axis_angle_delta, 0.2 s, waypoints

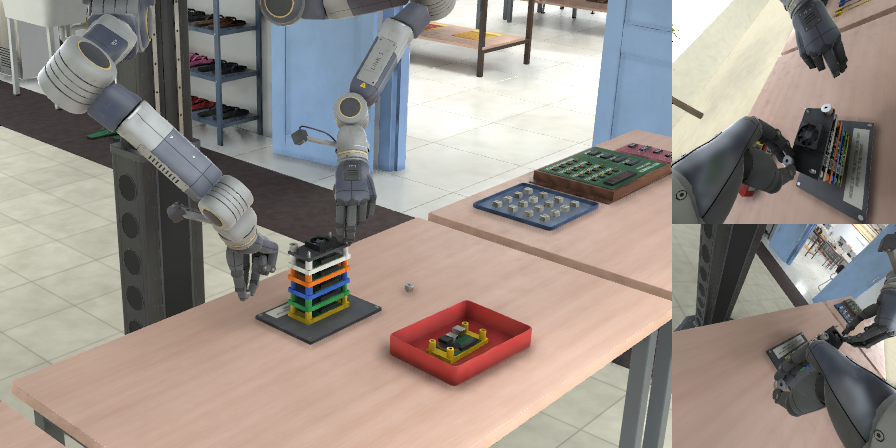R 387 -190 917, 0 0 -100, -46 89 0, 9, tips 15 34 124, 24 58 125, 7 57 125, -10 43 56, -22 42 51. L 406 48 961, 1 0 -100, -72 69 -1, 9, tips 16 -33 124, 24 -58 125, 6 -57 125, -10 -40 59, -21 -40 53. Base. Camera 1613 -1261 1686, -64 68 -37, 72 69 1

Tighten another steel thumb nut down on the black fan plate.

right position: 0.0 0.0 0.1; rotation: 0.94 0.06 -0.34 0.1; gripper: 0.0; thumb: 0.1 1.3 -0.4; index: -0.2 -0.7 -0.3; middle: -0.1 -0.6 -0.3; ring: 0.0 0.0 0.0; little: 0.1 0.0 0.0
left position: 0.1 -0.1 0.1; rotation: 0.00 0.00 -1.00 28.0; gripper: 0.0; thumb: 0.0 -0.9 -0.3; index: -0.1 0.6 -0.2; middle: 0.0 0.5 -0.2; ring: 0.0 -0.1 -0.1; little: 0.0 -0.1 -0.1
base: 0.0 0.0 0.0
